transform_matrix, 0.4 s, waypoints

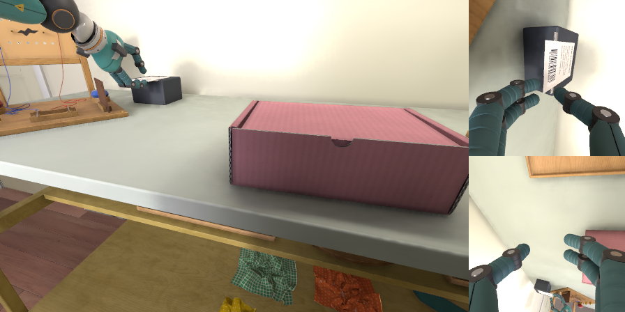R 633 -248 965, 32 38 -87, -95 12 -30, 44, tips 0 -31 146, 12 30 146, -12 30 147. L 734 469 873, 84 0 -55, 55 -1 84, 18, tips 0 18 145, 12 -17 146, -12 -17 147. Base. Head 17 25. Camera 183 27 936, 86 26 -43, 29 -96 0
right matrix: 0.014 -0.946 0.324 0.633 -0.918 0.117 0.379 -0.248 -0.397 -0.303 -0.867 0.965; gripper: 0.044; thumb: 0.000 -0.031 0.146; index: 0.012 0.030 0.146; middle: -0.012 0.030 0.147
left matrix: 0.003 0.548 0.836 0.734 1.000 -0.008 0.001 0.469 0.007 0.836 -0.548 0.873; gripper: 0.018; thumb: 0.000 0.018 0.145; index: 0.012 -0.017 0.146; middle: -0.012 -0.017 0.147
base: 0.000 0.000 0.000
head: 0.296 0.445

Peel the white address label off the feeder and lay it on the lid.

right matrix: 0.014 -0.946 0.324 0.633 -0.918 0.116 0.380 -0.248 -0.397 -0.303 -0.866 0.965; index: 0.012 0.030 0.147
left matrix: 0.002 0.547 0.837 0.758 1.000 -0.009 0.003 0.486 0.009 0.837 -0.547 0.860; gripper: 0.016; thumb: 0.000 0.017 0.145; index: 0.012 -0.016 0.147; middle: -0.012 -0.016 0.147
head: 0.294 0.445
